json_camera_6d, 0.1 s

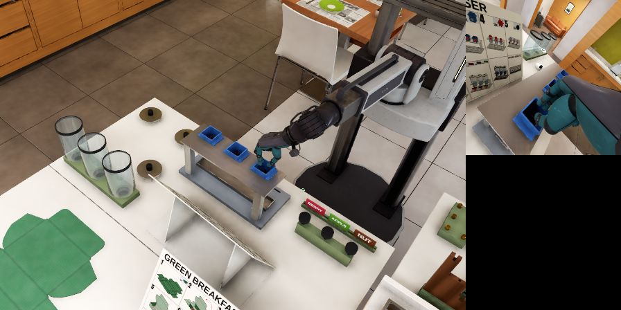R 109 25 1444, -10 72 69, -91 -35 24, 13, tips 15 35 122, 23 63 123, 7 62 123, -8 30 71, -18 31 61. Base. Camera 2067, 6 -68 -73
{"arm": {"position": [0.109, 0.025, 1.444], "rotation": [-0.408, 0.601, -0.687, -0.908, -0.347, 0.236], "gripper": 0.013, "thumb": [0.015, 0.035, 0.122], "index": [0.023, 0.063, 0.123], "middle": [0.007, 0.062, 0.123], "ring": [-0.008, 0.030, 0.071], "little": [-0.018, 0.031, 0.061]}, "base": [0.000, 0.000, 0.000]}

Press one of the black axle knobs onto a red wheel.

{"arm": {"position": [0.110, 0.018, 1.436], "rotation": [-0.409, 0.601, -0.687, -0.907, -0.348, 0.236], "gripper": 0.013, "thumb": [0.015, 0.034, 0.122], "index": [0.023, 0.062, 0.123], "middle": [0.007, 0.062, 0.123], "ring": [-0.009, 0.031, 0.076], "little": [-0.018, 0.032, 0.070]}, "base": [0.000, 0.000, 0.000]}
